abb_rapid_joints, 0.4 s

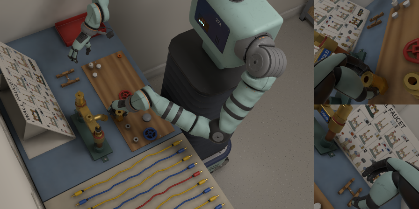R joints 63 74 -80 115 57 -54 81, 475 -252 145, 1 1 -100, 98 19 1, 45, tips 12 10 104, 21 68 105, 5 68 105. L joints 29 16 -44 96 43 -77 37, 433 -3 40, 0 0 -100, -77 64 0, 25, tips 13 -20 104, 20 -58 105, 6 -58 105. Torso joints 343. Base. Camera 813 695 1458, -32 -40 -86, -86 50 9
T_ROB_R: MoveAbsJ [63.0,73.9,-80.5,115.0,56.6,-54.5,80.8], vmax, fine, tool0;
T_ROB_R: g_MoveTo 44.7;
T_ROB_R: Set_thumb [11.9,10.5,104.0];
T_ROB_R: Set_index [20.5,67.5,105.2];
T_ROB_R: Set_middle [5.0,68.1,105.0];
T_ROB_L: MoveAbsJ [28.6,16.3,-44.0,96.4,43.1,-77.4,37.0], vmax, fine, tool0;
T_ROB_L: g_MoveTo 24.8;
T_ROB_L: Set_thumb [13.0,-20.4,104.3];
T_ROB_L: Set_index [20.3,-58.2,105.2];
T_ROB_L: Set_middle [5.6,-57.5,105.1];
Set_torso [343.2];
Set_base [0.0,0.0,0.0];

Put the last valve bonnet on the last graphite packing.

T_ROB_R: g_MoveTo 44.9;
T_ROB_R: Set_thumb [12.2,9.8,104.3];
T_ROB_R: Set_middle [5.0,68.0,105.0];
T_ROB_L: MoveAbsJ [30.3,16.5,-41.8,100.4,46.8,-84.5,40.5], vmax, fine, tool0;
T_ROB_L: g_MoveTo 9.8;
T_ROB_L: Set_thumb [14.0,-35.7,100.4];
T_ROB_L: Set_index [19.2,-50.3,103.4];
T_ROB_L: Set_middle [5.4,-51.9,103.2];
Set_base [-0.1,0.0,0.0];
